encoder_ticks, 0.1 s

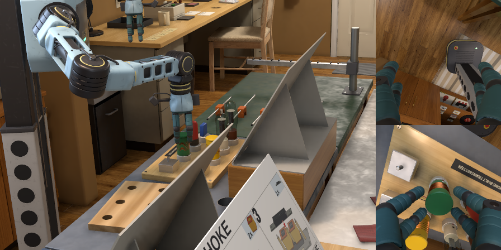R joints 50 63 -65 114 -110 86 135, 430 -251 99, 0 0 -100, -3 100 0, 41, tips 19 -28 131, 19 29 131, -19 28 131, -19 -26 131. L joints 89 106 -68 146 -73 101 -47, 274 341 284, 0 0 -100, 1 -100 0, 112, tips 19 66 131, 19 -66 131, -19 -66 131, -19 66 131. Torso joints 759. Base. Camera 436 -1952 754, 1 94 -34, 100 -2 -5
2619,2767,1314,3343,799,3026,3589,41,19,-28,131,19,29,131,-19,28,131,-19,-26,131,3065,3253,1273,3714,1221,3200,1513,112,19,66,131,19,-66,131,-19,-66,131,-19,66,131,759,0,0,2048

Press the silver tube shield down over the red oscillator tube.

2652,2779,1342,3371,841,3077,3597,39,19,-27,131,19,28,131,-19,27,131,-19,-27,131,3065,3253,1273,3727,1221,3200,1513,112,19,66,131,19,-66,131,-19,-66,131,-19,66,131,759,0,0,2048
